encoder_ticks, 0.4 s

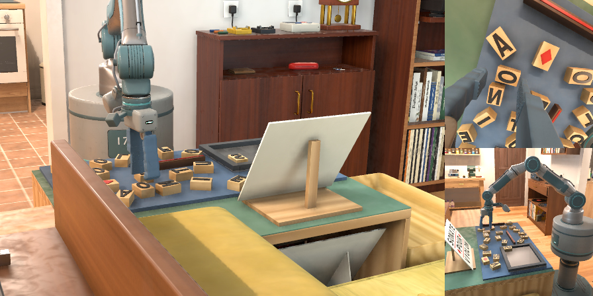R joints 8 48 83 1 49 -113, 665 -82 64, -1 1 -100, -97 -25 0, 58. Torso joints 65. Base. Camera 2029 -358 515, -91 32 -28, 33 94 2
2134,2597,2988,2058,2610,765,58,65,0,0,2048

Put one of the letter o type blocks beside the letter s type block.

2132,2597,2989,2056,2606,769,58,65,0,0,2048
